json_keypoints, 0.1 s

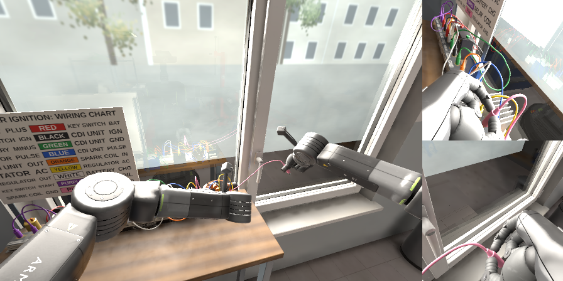R 670 -326 149, 32 27 -91, 63 -78 0, 1, tips 17 34 106, 18 57 108, 6 45 65, -10 43 58, -22 41 52. L 596 32 110, 83 7 -55, 8 -100 -2, 1, tips 18 -34 107, 19 -57 108, 7 -45 65, -10 -43 57, -22 -42 52. Base. Camera 115 -6 548, 90 -3 -43, -3 -100 0
{"right": {"points": [631.0, -357.5, 258.0, 662.8, -317.3, 149.0, 676.3, -333.8, 148.9], "thumb": [17.3, 34.5, 105.9], "index": [18.5, 56.9, 107.9], "middle": [6.5, 44.8, 64.6], "ring": [-9.8, 42.6, 57.7], "little": [-22.0, 41.1, 52.2]}, "left": {"points": [496.2, 23.4, 176.2, 596.9, 21.7, 110.1, 595.3, 42.9, 110.5], "thumb": [18.0, -34.5, 106.5], "index": [18.6, -56.6, 108.2], "middle": [6.8, -44.9, 64.8], "ring": [-9.8, -42.9, 57.4], "little": [-21.8, -41.7, 52.1]}, "base": [0.0, 0.0, 0.000]}

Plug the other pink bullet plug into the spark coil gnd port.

{"right": {"points": [614.3, -335.6, 236.3, 659.0, -291.4, 133.6, 670.5, -307.7, 133.5], "thumb": [17.7, 37.7, 104.6], "index": [19.5, 53.7, 106.5], "middle": [6.5, 44.8, 64.7], "ring": [-9.8, 43.1, 56.9], "little": [-21.7, 41.1, 52.2]}, "left": {"points": [494.2, 12.2, 151.4, 600.9, 18.2, 96.0, 598.2, 38.0, 96.3], "thumb": [18.6, -38.1, 105.0], "index": [19.3, -52.6, 106.2], "middle": [6.8, -44.9, 65.0], "ring": [-9.9, -42.9, 57.3], "little": [-21.3, -41.0, 52.2]}}
